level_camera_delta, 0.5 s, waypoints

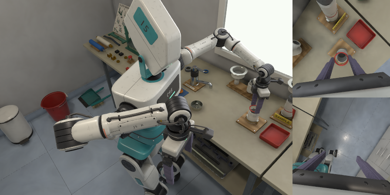R 34 702 431, 0 100 0, -53 0 -85, 128. L 522 1007 956, 0 100 0, -4 0 -100, 58. Base. Camera 1133, -8 67 74, 99 11 0

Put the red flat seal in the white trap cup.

R500500500 L500514496500507500488 B500500500
